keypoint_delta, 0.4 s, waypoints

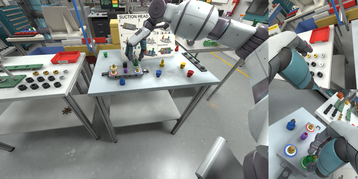R 13 295 561, 0 100 1, -96 1 -29, 21, tips 21 37 153, 34 79 155, 9 79 154. L -332 110 410, 0 100 0, 62 0 -78, 119, tips 22 14 152, 30 -130 154, 6 -130 154. Base. Camera 375, 0 71 71, 100 0 0

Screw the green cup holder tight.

R497500501478501519526501477t500500500i500500500m500500500 L500500500500500500500500500 B500500500
